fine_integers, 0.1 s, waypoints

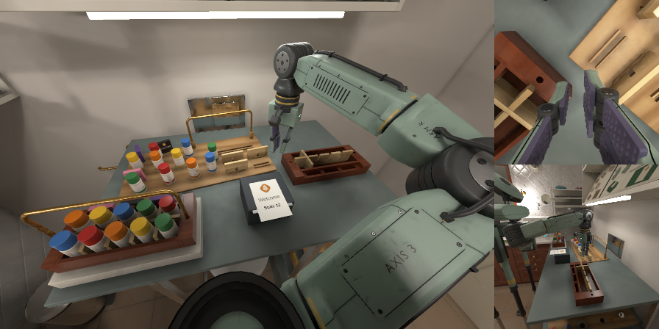R 661 -176 90, 0 0 -100, 63 77 0, 15. Base. Head -8 43. Camera 238 -11 420, 72 -10 -68, -13 -99 0
66089,-17622,9020,-10531,-29560,14,1524,0,0,0,-1345,7516

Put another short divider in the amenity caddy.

66706,-16427,9008,-11960,-29016,18,1525,0,-9,-1,-1340,7516
